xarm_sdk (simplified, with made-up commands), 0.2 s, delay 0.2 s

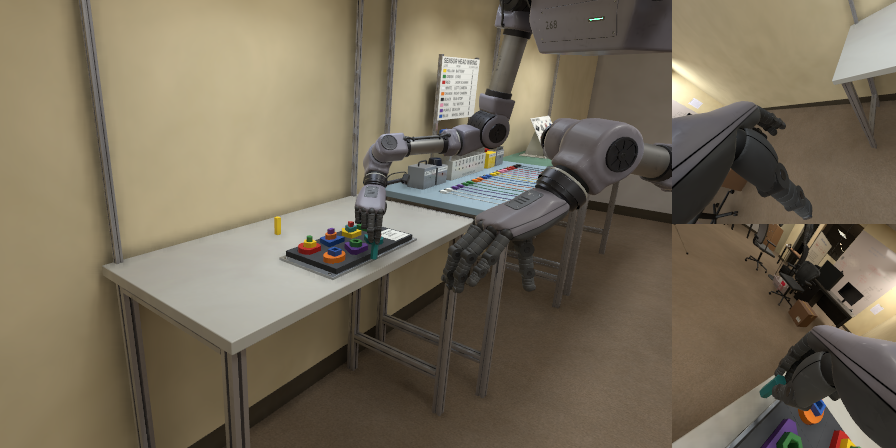R 419 -213 935, 3 6 -100, 49 87 7, 7, tips 14 33 124, 21 57 126, 5 53 125, -11 40 60, -27 37 55. L 493 357 1074, 12 3 -99, -98 18 -11, 96, tips 15 12 123, 26 -105 124, 5 -106 125, -16 -106 122, -40 -102 103. Base. Camera 885 846 1340, -30 -90 -31, -95 31 2
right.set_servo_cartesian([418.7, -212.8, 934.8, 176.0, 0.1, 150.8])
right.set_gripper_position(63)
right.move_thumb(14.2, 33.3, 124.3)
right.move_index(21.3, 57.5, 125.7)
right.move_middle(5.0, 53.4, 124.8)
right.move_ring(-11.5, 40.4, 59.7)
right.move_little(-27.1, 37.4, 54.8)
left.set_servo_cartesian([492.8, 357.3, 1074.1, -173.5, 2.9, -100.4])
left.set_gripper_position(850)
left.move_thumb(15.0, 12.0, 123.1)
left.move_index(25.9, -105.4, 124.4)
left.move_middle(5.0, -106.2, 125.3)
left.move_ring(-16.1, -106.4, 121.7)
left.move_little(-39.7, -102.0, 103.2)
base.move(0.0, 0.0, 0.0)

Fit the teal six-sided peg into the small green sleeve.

right.set_servo_cartesian([437.7, -266.1, 979.4, 174.3, -0.8, 140.8])
right.set_gripper_position(0)
right.move_thumb(17.7, 57.3, 114.8)
right.move_index(20.3, 43.0, 119.7)
right.move_middle(5.0, 43.9, 119.8)
right.move_ring(-11.5, 41.9, 56.1)
right.move_little(-27.1, 38.6, 52.3)
left.set_servo_cartesian([492.7, 357.2, 1074.1, -173.5, 3.0, -100.4])
base.move(0.0, -0.1, 0.0)
